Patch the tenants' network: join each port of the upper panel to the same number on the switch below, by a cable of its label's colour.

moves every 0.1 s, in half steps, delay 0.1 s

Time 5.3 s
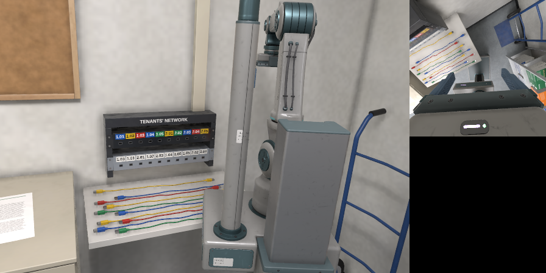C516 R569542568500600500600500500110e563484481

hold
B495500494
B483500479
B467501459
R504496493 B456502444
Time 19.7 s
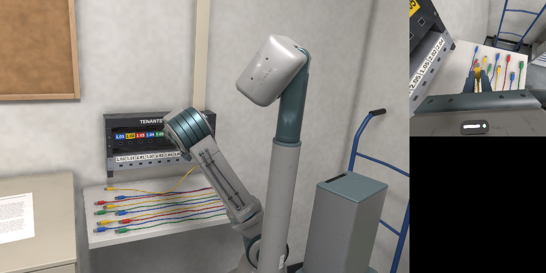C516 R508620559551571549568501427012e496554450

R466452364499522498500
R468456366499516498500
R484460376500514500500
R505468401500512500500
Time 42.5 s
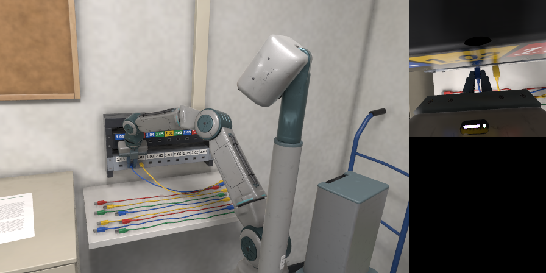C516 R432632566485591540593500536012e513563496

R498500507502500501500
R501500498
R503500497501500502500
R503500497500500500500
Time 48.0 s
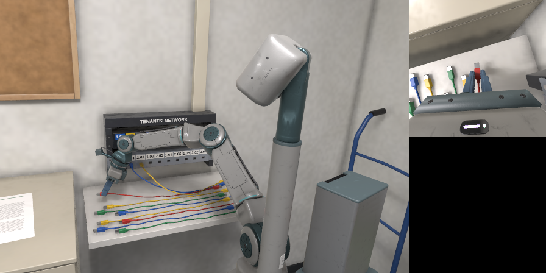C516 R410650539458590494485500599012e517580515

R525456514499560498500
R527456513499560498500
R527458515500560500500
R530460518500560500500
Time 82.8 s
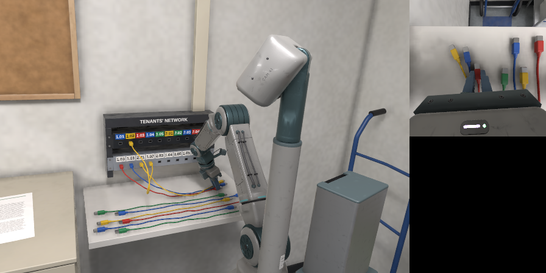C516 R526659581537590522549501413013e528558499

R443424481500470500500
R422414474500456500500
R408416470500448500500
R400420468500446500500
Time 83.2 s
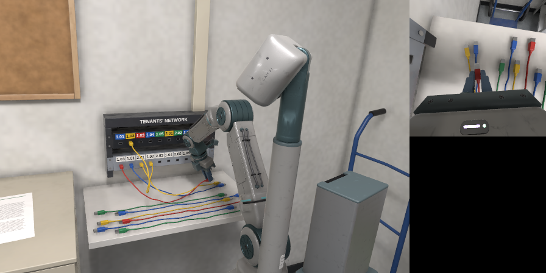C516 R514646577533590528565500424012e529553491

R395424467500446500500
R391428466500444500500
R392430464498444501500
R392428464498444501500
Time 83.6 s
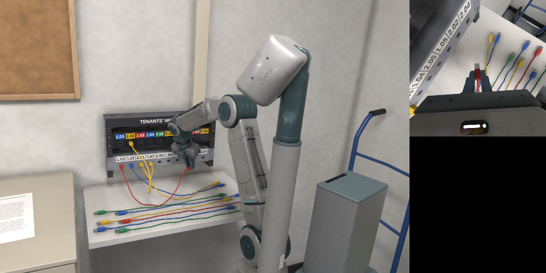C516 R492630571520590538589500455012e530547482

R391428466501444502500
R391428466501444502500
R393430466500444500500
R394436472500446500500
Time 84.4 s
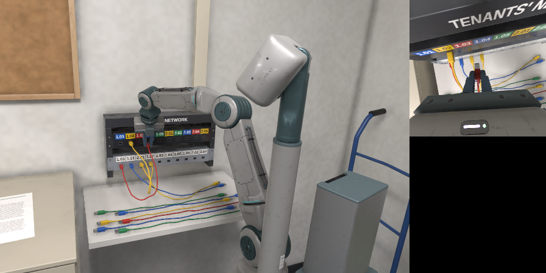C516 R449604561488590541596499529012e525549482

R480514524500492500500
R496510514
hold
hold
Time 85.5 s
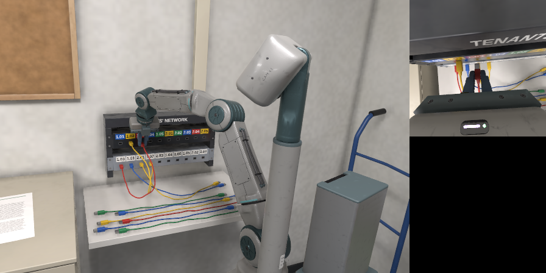C516 R444606566484590540593500537012e521553488

R494498514
R496498509
R498502509
hold
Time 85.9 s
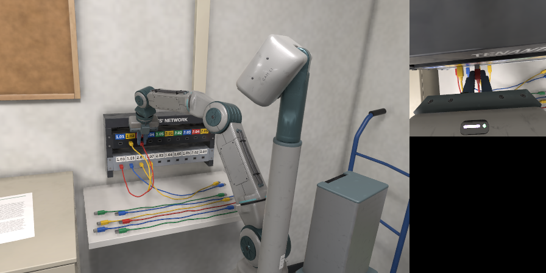C516 R442606569484591539593500537012e519556490

hold
R499502504
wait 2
R496502509502500501500
R494502514
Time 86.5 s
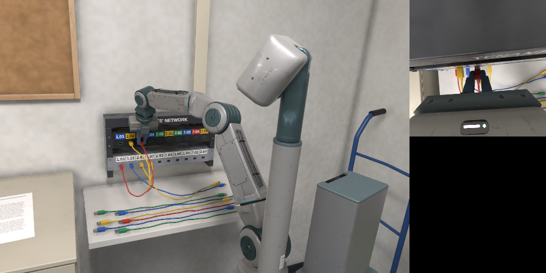C516 R442606569484591539593500537012e519556491

R493502519502500501500
R493502519
R493502521
R493502519505500503500
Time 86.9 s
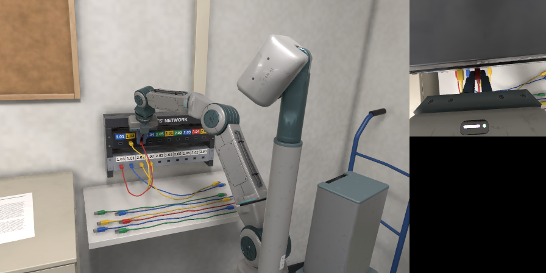C516 R441606571484591539593500537012e518557492

hold
hold
R496502507502500501500
R499502498501500502500
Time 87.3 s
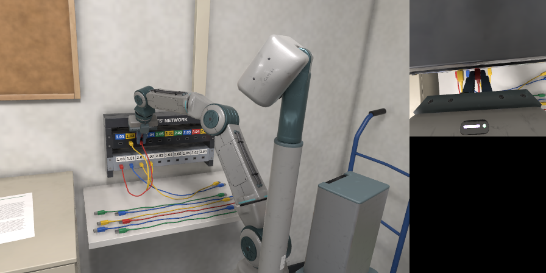C516 R441606571484591539593500537012e517558492

R501502498
hold
hold
hold
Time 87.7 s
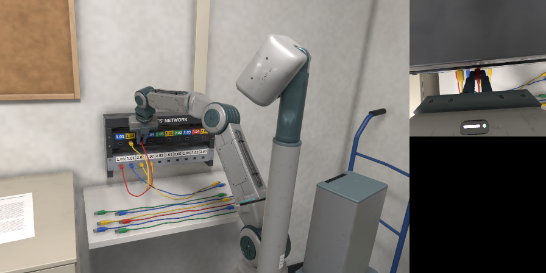C516 R441606571483590540593501537012e518557492

R502502499499500498510
R502502499499500498509
R500500500
hold
R502496499
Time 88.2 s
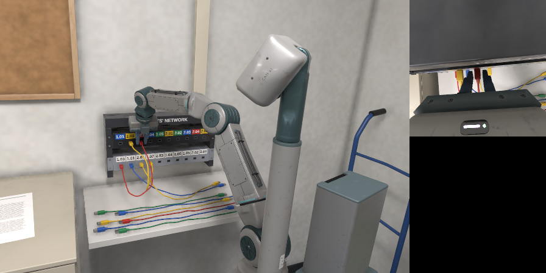C516 R442606571484590540593500537021e518557492

R510484493500502500500
R526474489500506500500
R563492497500522500500
R599522512500540500500
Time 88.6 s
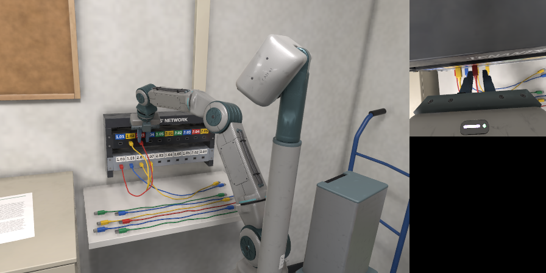C516 R445603569485590540594500534021e520555490

R619550525500552500500
R625564529500558500500
R625572531498560501500
R625572531498560501500
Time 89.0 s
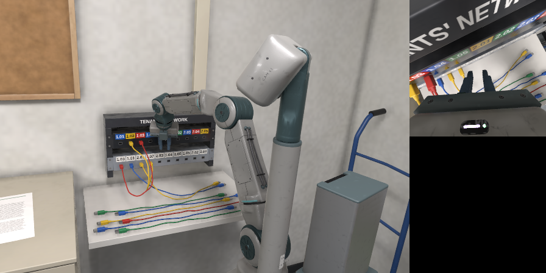C516 R470614574501590543600500497021e527549485

R626570533500558500500e516504514
R626570533499558498500e514508521
R625572531499558498500e510512528
R621572530500558500500
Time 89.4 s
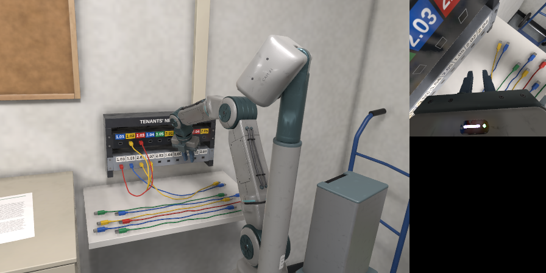C516 R496629581518591538590500456021e530550487

R614576530500556500500
R606578528500554500500
R585574522500544500500
R567562516500534500500
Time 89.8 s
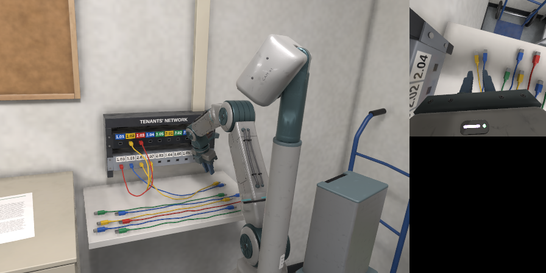C516 R519645586531591528565501424021e531554495

R544544510499520498500
R527530507
R511514503
hold
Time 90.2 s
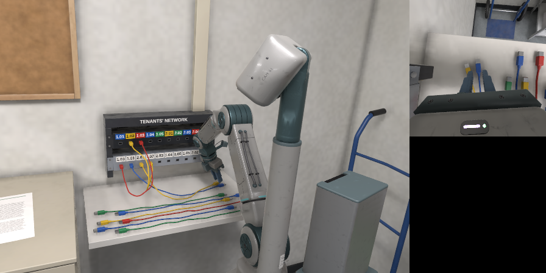C516 R528653588535591523555500417021e531559500

R500500500
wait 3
R509512504501502502500
R516524506
R518530505500502500500
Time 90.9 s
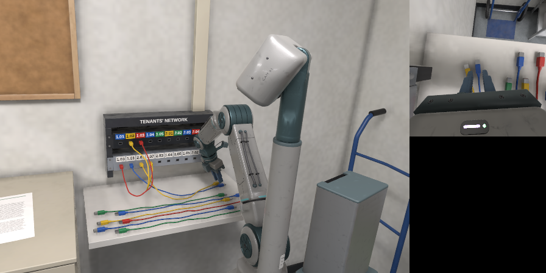C516 R529654588535591524556500417021e531559501

R509524502500500500496
R504514499
hold
hold
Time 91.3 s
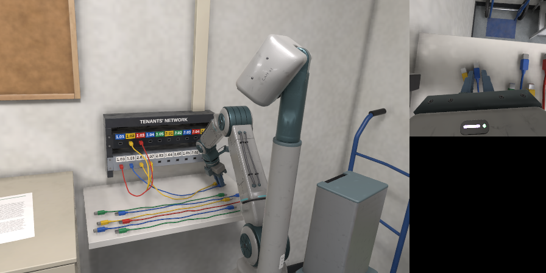C516 R531659589535591523555500417017e531561503

R500500500
R500506500
R500512500
R500510500
R500504500500502500482
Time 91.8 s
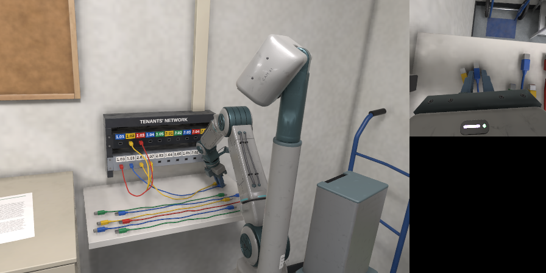C516 R531660589535591523555501417017e531561503

hold
R500504500500500500500
hold
hold
hold
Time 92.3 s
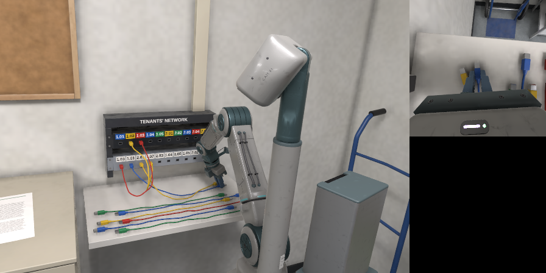C516 R531660589535591523555501416012e531561503

R499484488
R496466472500496500500
R491452438500488500500
R484454405500480500500
R476460380500474500500
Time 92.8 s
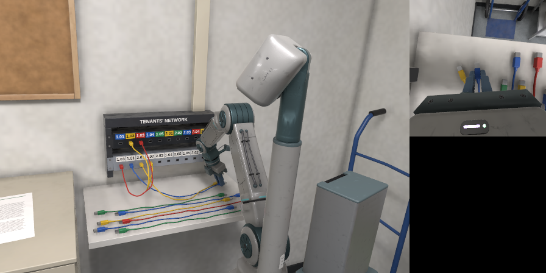C516 R530655583534591525558501418012e532556497

R467466370499470498500
R454460374498468499500
R440448382498468501500
R430436391498468501500
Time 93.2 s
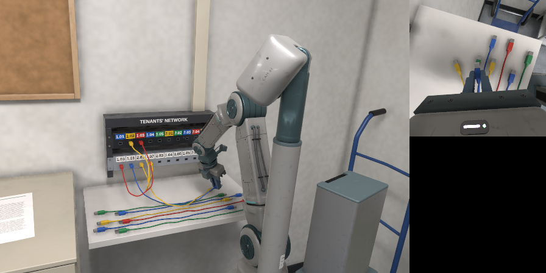C516 R523647557529590532573501432012e536543474

R422430400498466501500
R414428408498466499500
R408430412500468500500
R396434419500468500500
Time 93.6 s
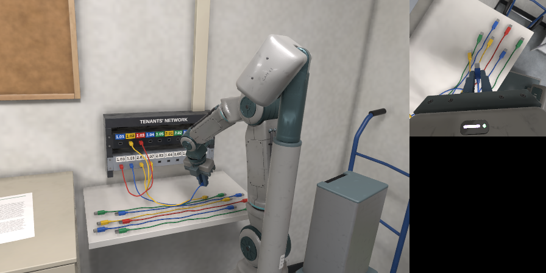C516 R508633536520591537588500452013e543537455

R388438428498466501500
R379446439498466501500
R373450447498466501500
R367450463500466500500
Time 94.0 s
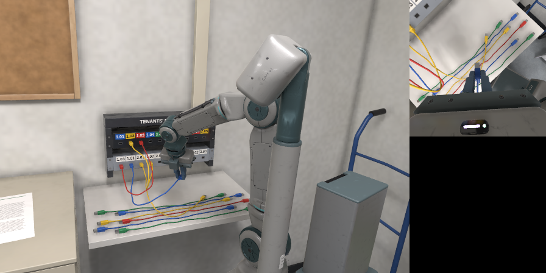C516 R485621521511591541596500474013e544536448

R367452486500466500500
R372456526500468500500
R381460563499468502500e433526573
R393466591499466502500e434534583
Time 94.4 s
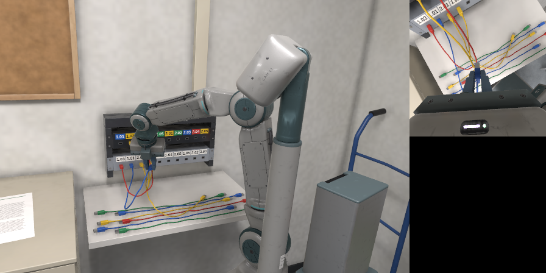C516 R458610518502591542600499497013e533538456

R405470604501466502500e435542585
R410476609502468501500
R416486607502470501500
R432500596501474502500
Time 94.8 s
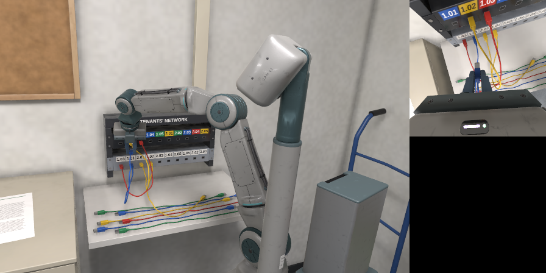C516 R437604538492591540598500521013e519547473

R450514581501478502500
R469518561501486502500
R484516540
R493510519
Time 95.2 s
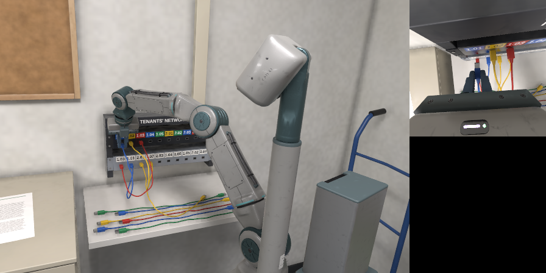C516 R425606555485591538593500536013e509558486

hold
hold
hold
hold
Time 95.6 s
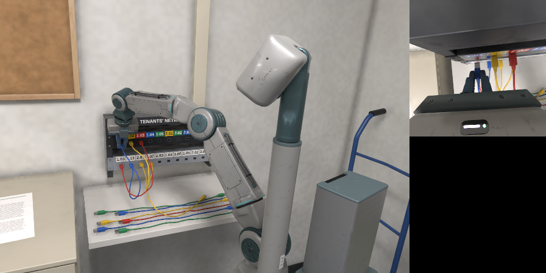C516 R424607557484591539593500536013e508560488

R498500507502498499500
R495498512
R494500514
R496500514
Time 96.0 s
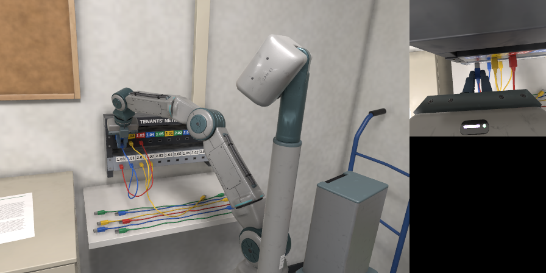C516 R424607559484591539593500537013e507561488

R497498511
R496500509
hold
hold
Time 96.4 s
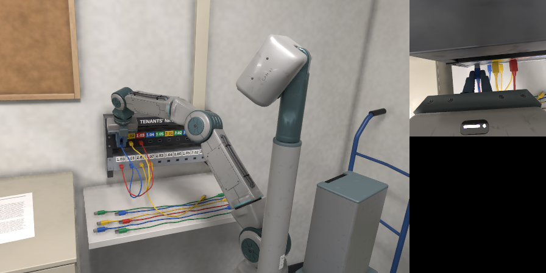C516 R423607560484591539593500537013e505563490

hold
R496500509502500501500
R494500516
R493500519504500501500
R493500521
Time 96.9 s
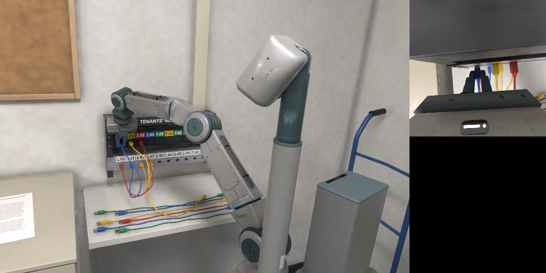C516 R423607561484591539593500538013e504564491

R493500521505500503500
R492500523
hold
R495500518
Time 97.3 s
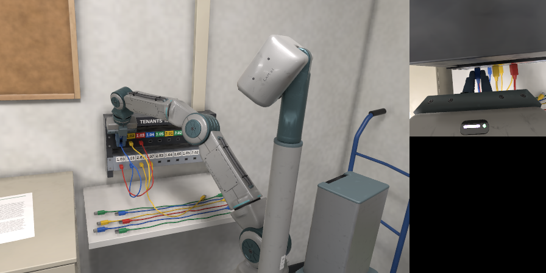C516 R422607562485591539593499537012e503566491

hold
hold
R500500508
R502500501502502501500
R501500498
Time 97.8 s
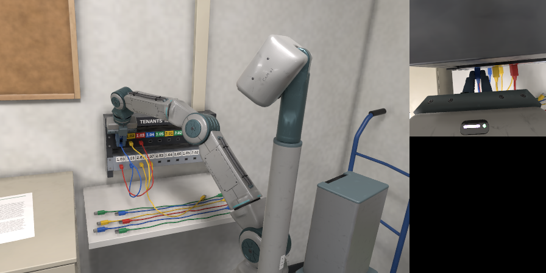C516 R422607563484590540593500538012e503565491

hold
hold
R502500501500500500500
R502500501500500500510
R502500501500500500509
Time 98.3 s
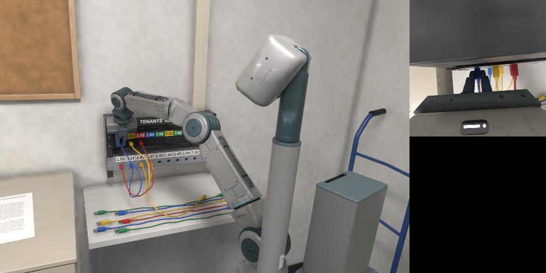C516 R422607563484590540593500538012e504565491

hold
hold
R499496498
R508484492500502500500
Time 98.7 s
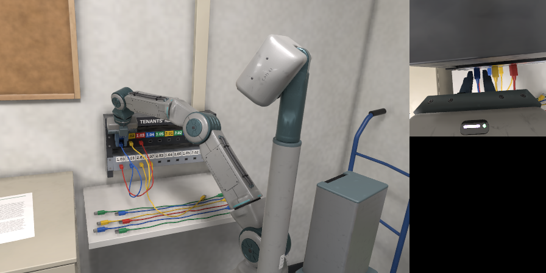C516 R422607563484590540593500537021e504565491

R521468486500504500500
R557462482500510500500
R593468482500518500500
R622480484500522500500
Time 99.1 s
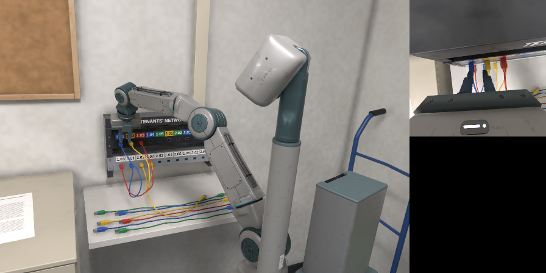C516 R430601560486590541595500533021e508560488

R634492489500526500500
R639500492499526498500
R640502494499528498500
R639502492498528499500
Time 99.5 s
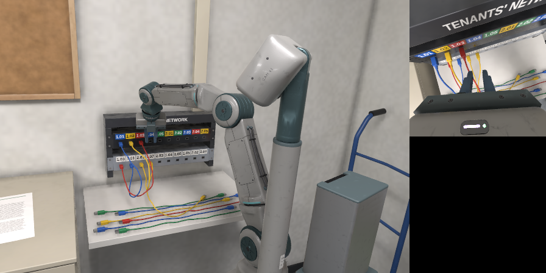C516 R458599557494590543599500515021e526546476

R639504492498528501500
R637514492500526500500
R631532494499526498500
R609566494499528498500
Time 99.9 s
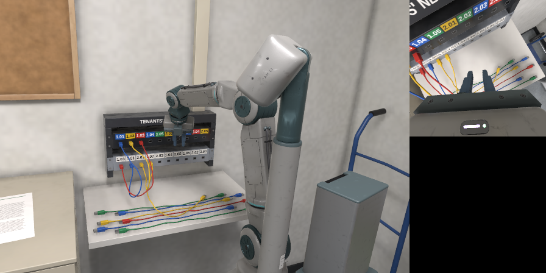C516 R487602555501590543600501495021e539539463

R582598497499528498500
R553622497499526498500
R535630498498526501500
R527630499498526501500e481514551
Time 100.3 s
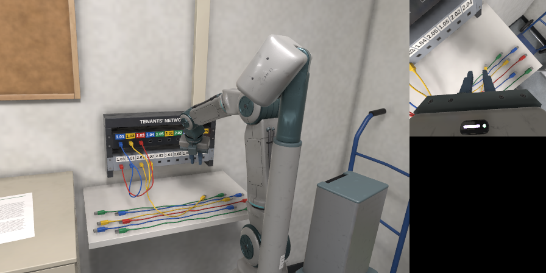C516 R502623554511590541597500476021e542538461

R522622498500524500500e478518556
R520604498500520500500
R514584498500514500500
R510558499500508500500
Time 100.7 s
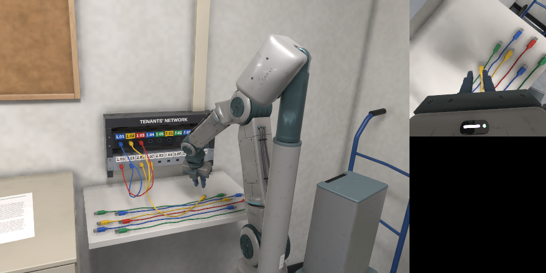C516 R507647554517591539592500461021e538541471

R506538498500504500500
R504518499
hold
hold
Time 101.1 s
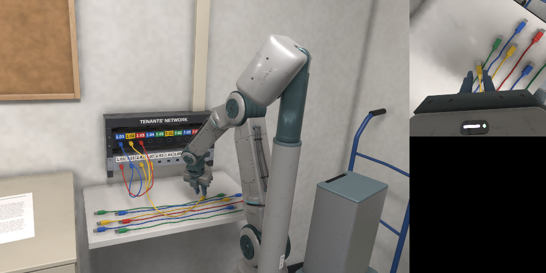C516 R508654554518591538591500458021e535544476

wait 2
R508510506
R514522513
R513528511
R508524506500500500496
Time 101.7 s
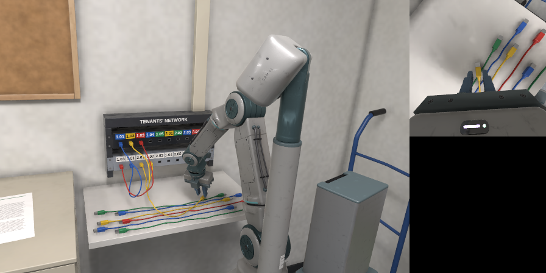C516 R510656555518591538591500458021e534544477

hold
R501504502
R497500503
R493500504
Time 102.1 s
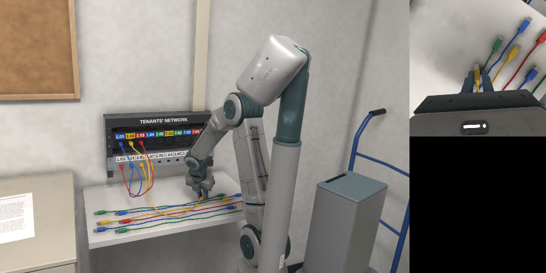C516 R511659556518591538591500458017e533545479

R494506502
R498512499
R500512500
R500504500500500500482
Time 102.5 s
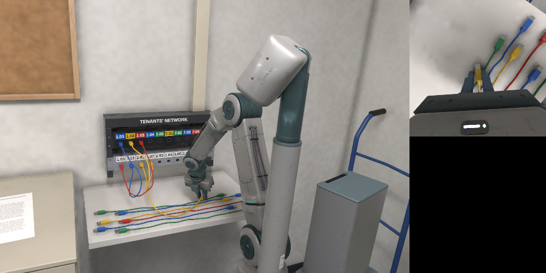C516 R510660556518591538591500458017e532546480

R500502500
hold
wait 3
R502488493
R509468487
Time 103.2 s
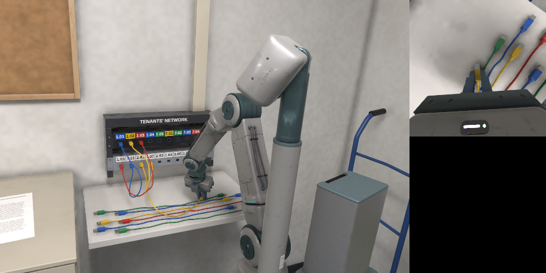C516 R510660556518590538591500458012e532546480

R524442491500502500500
R537430506500506500500
R549446548500508500500
R556474588500508500500
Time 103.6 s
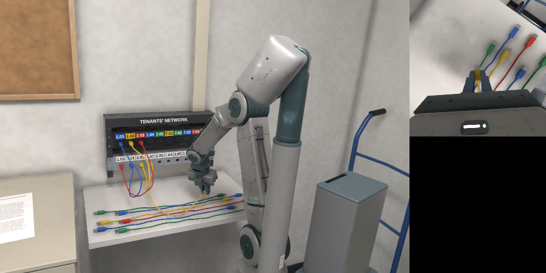C516 R514650555519591538590500457012e537542473

R559498612498508501500
R555504615500508500500
R554508616502508499500e513540582
R553514614502508499500
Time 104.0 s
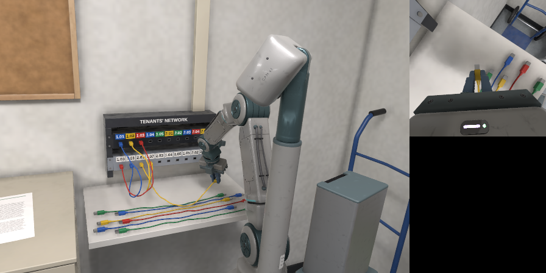C516 R526647575520591536587500451012e539547485

R551524606502508501500
R543534594502506501500
R533542574502506499500
R523544554
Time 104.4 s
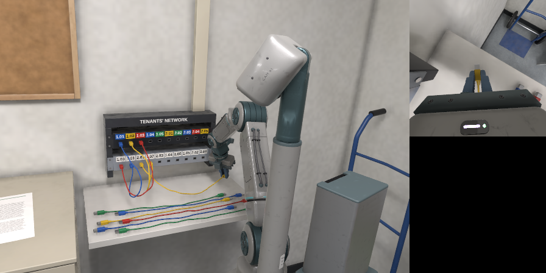C516 R536652597522591536585500447012e542557501

R513536532500502500500
R507524517
R504512507
R501504502502500499510
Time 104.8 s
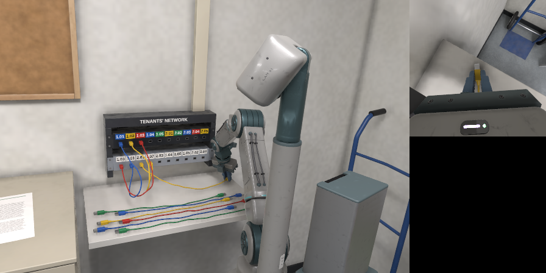C516 R540660605523591535583500445012e542564509

R500500500500500500509
hold
R498500501500500500500
hold
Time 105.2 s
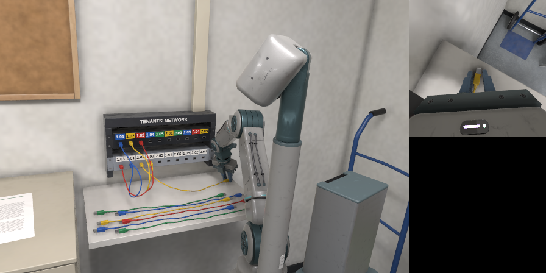C516 R540660606523591535583500445021e542565510

hold
hold
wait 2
R501478496500498500505
R501454487500492500500
